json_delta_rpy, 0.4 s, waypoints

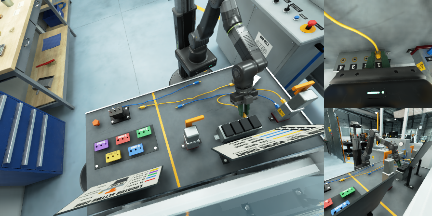R 707 -119 46, 53 -9 -84, 16 99 0, 17. Base. Camera 875 -513 789, -47 4 -88, 40 90 -17

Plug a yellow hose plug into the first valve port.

{"arm": {"position": {"x": 18.5, "y": -3.3, "z": 0.0}, "rotation": {"roll": -0.1, "pitch": -1.4, "yaw": 0.0}, "grip": 0.00}, "base": {"forward": -0.2, "left": 0.0, "turn_left": 0.0}}
